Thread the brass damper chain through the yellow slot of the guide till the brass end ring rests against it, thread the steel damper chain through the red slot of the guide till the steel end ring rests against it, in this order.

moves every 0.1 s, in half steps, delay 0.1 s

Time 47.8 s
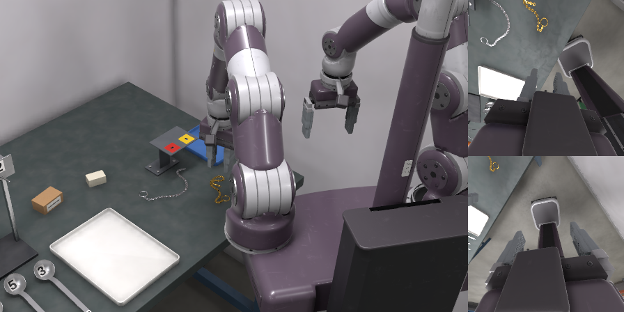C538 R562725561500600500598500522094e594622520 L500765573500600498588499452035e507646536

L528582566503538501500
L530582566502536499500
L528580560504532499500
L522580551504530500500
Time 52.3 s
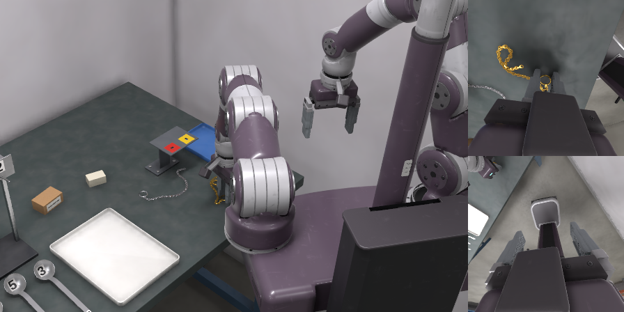C538 R562725561500600500598500522094e594622520 L504809594500600501560500420024e510693556

hold
hold
L500494500
L498488501
L498476501503496501500
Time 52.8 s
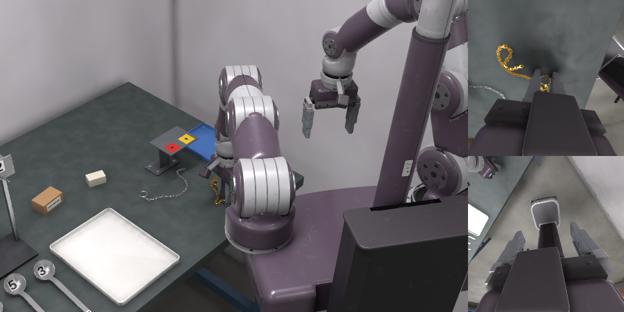C538 R562725561500600500598500522094e594622520 L504809594500600500560500420023e509693556

L496466501504494500500
L493452505505490502500
L492444507507486502500
L489432511509482501500
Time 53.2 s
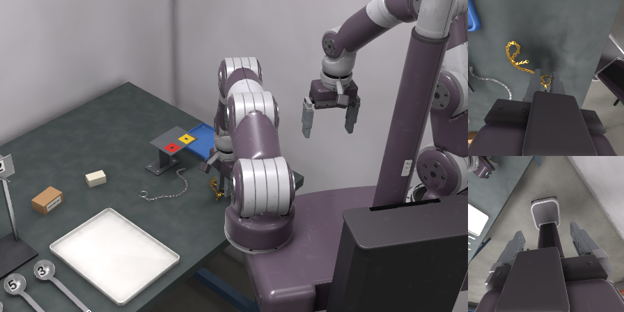C538 R562725561500600500598500522094e594622520 L503802595499600503563503422023e509686555

L485424512511480500500
L482412516512476502500
L481406518513472501500
L480402521515470500500
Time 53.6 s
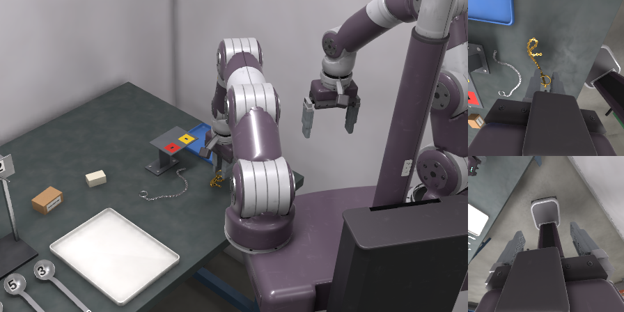C538 R562725561500600500598500522094e594622520 L500787598497599511574510433023e508672551

L478400521516470498500
L478398521518470497500
L478400521518468497500
L479400523518468497500
